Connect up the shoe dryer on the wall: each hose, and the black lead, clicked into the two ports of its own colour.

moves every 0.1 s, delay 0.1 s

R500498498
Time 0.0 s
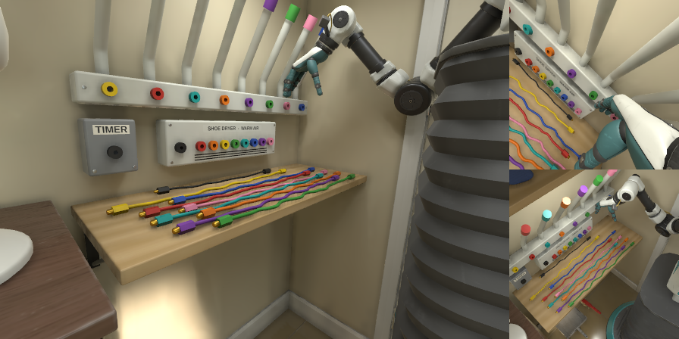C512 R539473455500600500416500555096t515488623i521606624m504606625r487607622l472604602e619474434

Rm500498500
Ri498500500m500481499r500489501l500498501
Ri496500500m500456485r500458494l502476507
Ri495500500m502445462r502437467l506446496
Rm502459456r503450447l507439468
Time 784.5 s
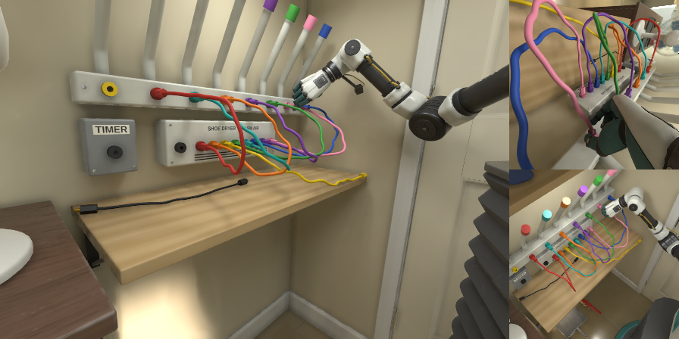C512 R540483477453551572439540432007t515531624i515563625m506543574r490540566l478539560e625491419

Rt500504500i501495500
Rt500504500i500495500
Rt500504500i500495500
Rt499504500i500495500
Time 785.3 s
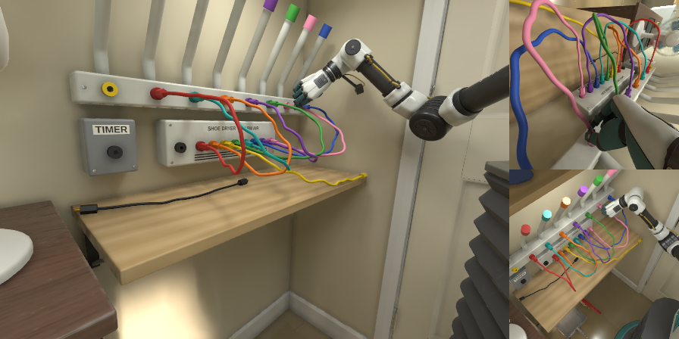C512 R540482476453551572439540432000t516534626i516554626m506543575r490540566l478539560e625491418

Rt502528489i505474489m500500497r500500497l501500497
Rt503537483i506466482m500500497l501500497
Rm500500497r500500497l501500497
Rm500500497r500500497l501500497
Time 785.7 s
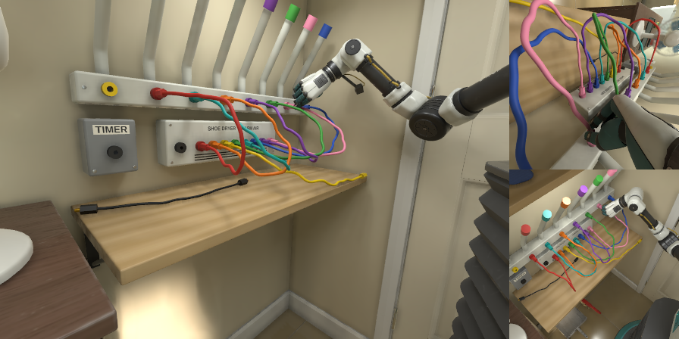C512 R540482476453551572439540432000t516535626i517552626m506544571r490540563l479539557e625491418

Rm500500497r500500497
Rm500500497r500500497l500500498
Rm500500497r500500497l500500498
Rm500500497l500501498
Rm500500497r500501498l500501498
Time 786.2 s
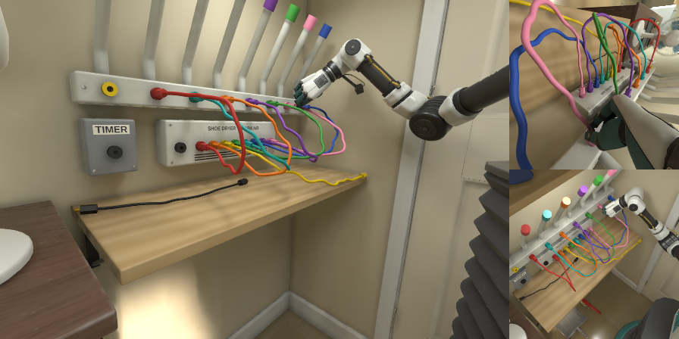C512 R540482476453551572439540432000t516535626i517552626m506544566r491540558l479540553e625491419

Rm500500497
Rm500501498r499501499l500501499
R500498499r499501499
R498497498m500501499l500501499
R497496498r500501499l500501499
R497496498r500501499
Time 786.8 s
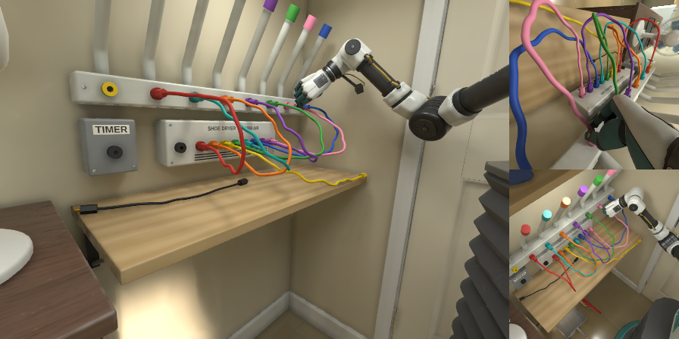C512 R539482476454552572439540432000t516535626i517552626m506545563r490542556l478542551e624491418

R496496499r500502499
R494496501
R493496503
R492497505
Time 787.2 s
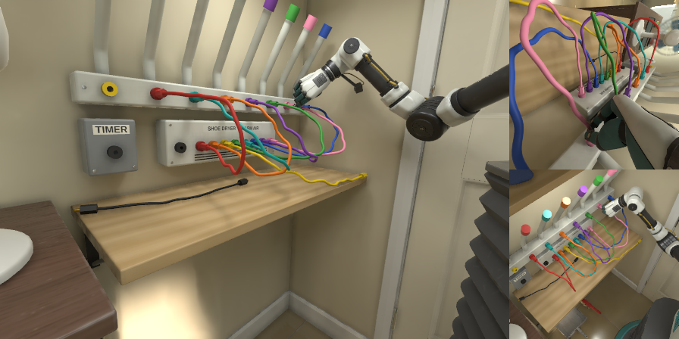C512 R538481476454552572439540432000t516535625i517552626m506545563r490543556l478542551e621491418

R492498505
R493499505
R494499505
hold
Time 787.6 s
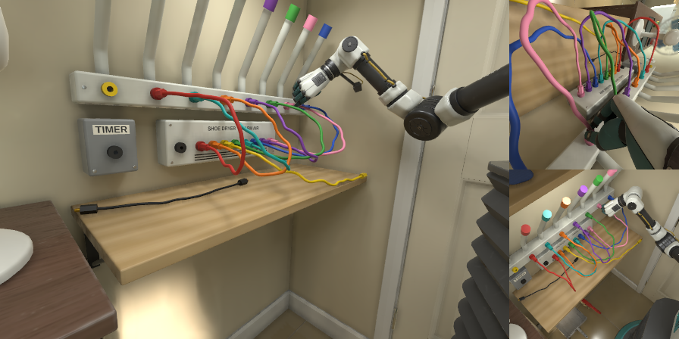C512 R538481476454552572439540432000t517536625i517552626m506545563r490543556l478542551e620491418

hold
R495499503t502532486i505471485m500500501r500500501l500500501
R497499502t500518493i502486494m500499505r500499502l500500503
R498500501t499501498i499504499m500499509r500499505l501498507
R498500500t498494499i498511499m500501508r500498505l500498504
R498499500t499493499i499512499m500500506l500499503
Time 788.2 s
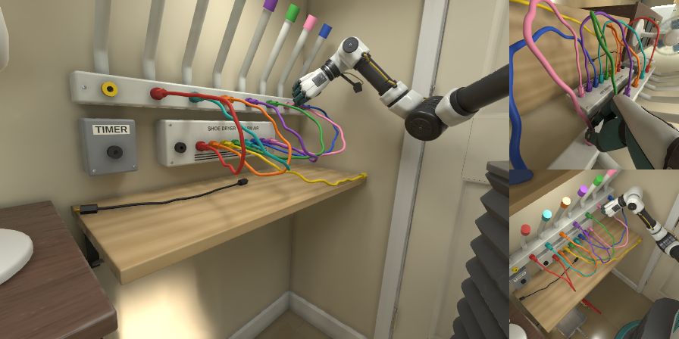C512 R538482477453552572439540432001t516535624i516557625m507544571r490542561l478540556e621491418

Rt499493500i499510500r500500502l500500502
Rt499495500i500503500r500500502
R502497497t499498500m500499501r500500502
R505496495t500501500i500498500r500500502l501500501
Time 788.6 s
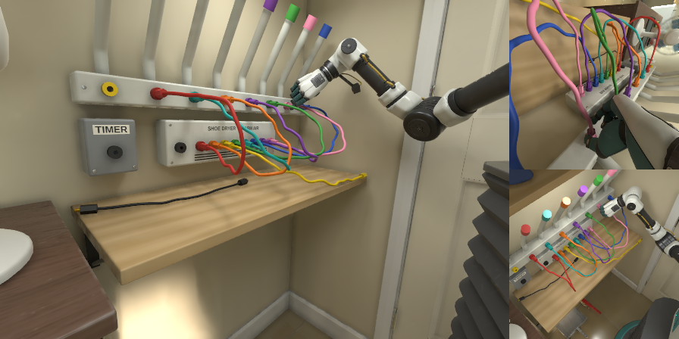C512 R538482477453551572439540432011t515528624i516565625m507543574r490541564l478540558e621491418

R506496492t500502500r500500502
R506491485500500501500
R504486478499501502500r500499501l500499501
R497483470498502504500r500499501
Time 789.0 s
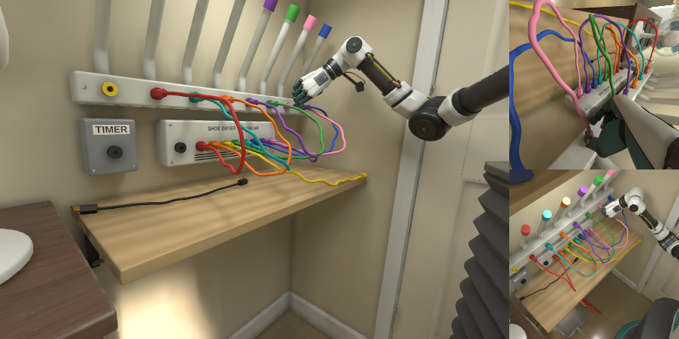C512 R539479472453551572438539432009t515529624i516564625m507543574r490541565l479540559e626490419

R489485464497502505500
R480490457495502507500
R476497451493502508500
R473511450491503508500
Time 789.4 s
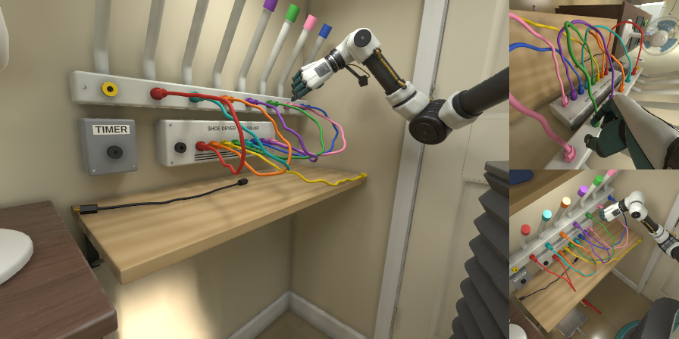C512 R533476458451551570433530432009t515529624i516564625m507543574r490540566l478539559e622495416

R474525453490503509500
R476541463489503510500
R480551474490503510500
R483556485490503509500
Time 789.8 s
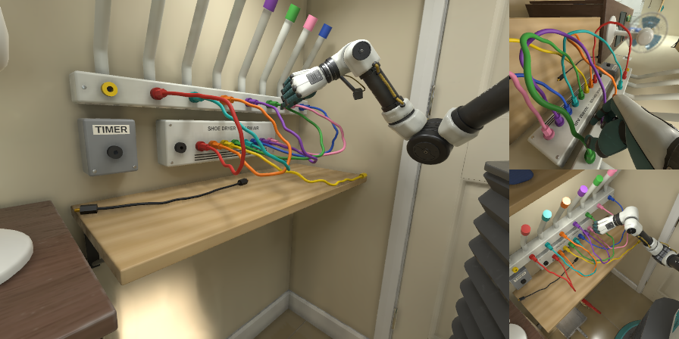C512 R524489444447554566428513432009t514529624i516564625m507543574r490540566l478539559e619509405

R482556491491502508500t501501500
R475546493493498505500
R468535492495494501500
R463520489497494499500
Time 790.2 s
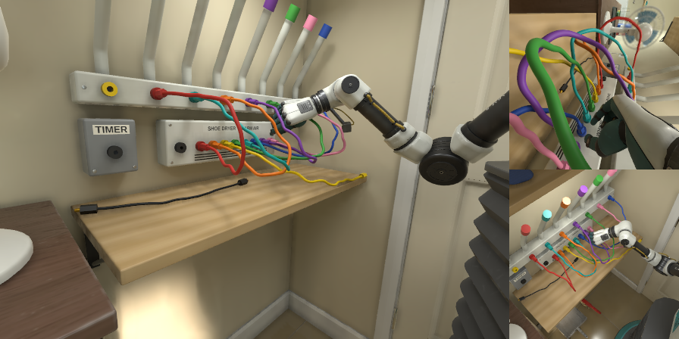C512 R513509441442557558429500429009t515530624i516564625m507543574r490540566l479539559e616518395

R465510488
R472506489
R481507492
R490508495
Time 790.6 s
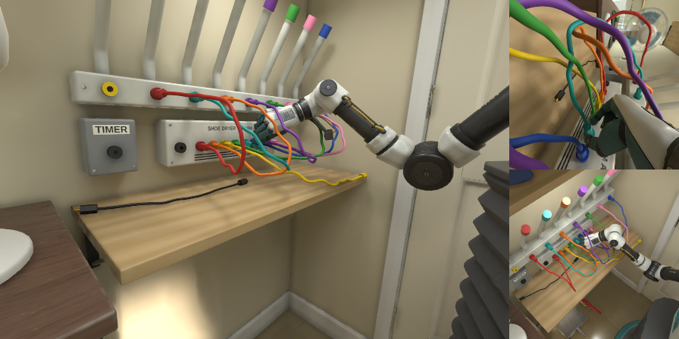C512 R503513438442558557430500428009t515530624i516564625m507543574r490540566l479539559e604519388

R495507497
R499505499
R500503499
hold
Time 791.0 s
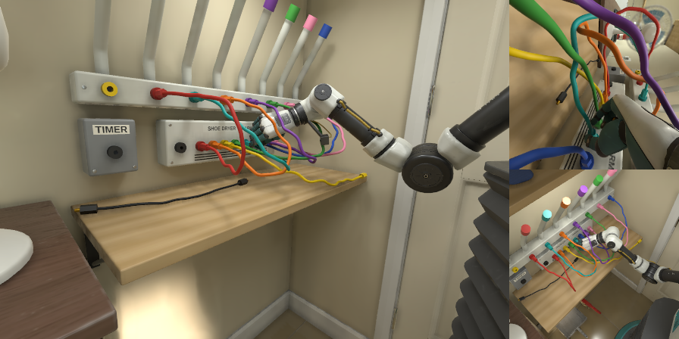C512 R502516437442558557430500428009t515530624i516564625m507543574r490540566l479539559e603519387

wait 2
Rt500504500i500497500
hold
Rt500504500i500496500
Rt500504500i500496500
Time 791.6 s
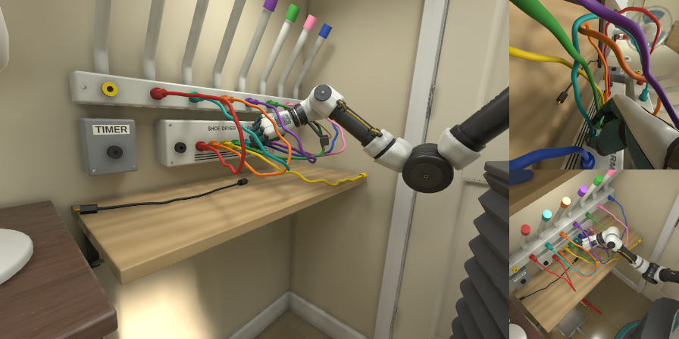C512 R502516437442558557430500428003t515533624i516561625m507543574r490540566l479539559e603519387

Ri500496500
Rt500504500i500496500
Rt500504500i501496500
Rt500504500i501495500
